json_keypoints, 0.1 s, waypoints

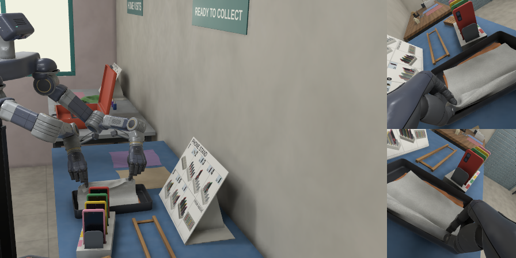R 409 -80 69, 16 9 -98, 51 -86 0, 0, tips 15 38 125, 16 53 126, 6 45 63, -10 43 56, -22 42 51. L 570 18 77, -15 -9 -98, -51 86 0, 0, tips 9 -42 122, 17 -51 123, 7 -45 63, -10 -43 56, -22 -42 51. Base. Camera 1176 -1644 820, -19 94 -28, 98 21 4
{"right": {"points": [389.7, -90.3, 187.4, 403.5, -71.1, 69.4, 413.8, -88.3, 69.5], "thumb": [14.7, 38.1, 125.0], "index": [16.4, 52.8, 125.9], "middle": [6.1, 45.3, 62.6], "ring": [-9.8, 42.6, 55.7], "little": [-22.0, 42.0, 50.9]}, "left": {"points": [588.8, 29.1, 195.4, 565.3, 26.9, 77.4, 575.4, 9.7, 77.4], "thumb": [9.2, -42.3, 122.1], "index": [17.1, -51.1, 123.1], "middle": [6.7, -44.9, 63.0], "ring": [-9.8, -42.6, 55.8], "little": [-22.0, -42.0, 50.8]}, "base": [0.0, 0.0, 0.000]}

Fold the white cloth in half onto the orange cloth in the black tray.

{"right": {"points": [389.7, -89.8, 187.7, 403.4, -71.0, 69.5, 413.7, -88.2, 69.7], "thumb": [16.2, 52.3, 120.3], "index": [18.6, 38.4, 120.5], "middle": [6.1, 44.6, 63.2], "ring": [-10.0, 41.2, 57.0], "little": [-21.6, 41.8, 51.2]}, "left": {"points": [588.4, 29.3, 195.6, 565.4, 26.9, 77.4, 575.6, 9.7, 77.5], "thumb": [19.6, -69.5, 107.5], "index": [22.7, -25.7, 108.4], "middle": [6.7, -45.0, 63.0], "little": [-21.7, -42.1, 50.7]}, "base": [-0.2, 0.4, -0.001]}
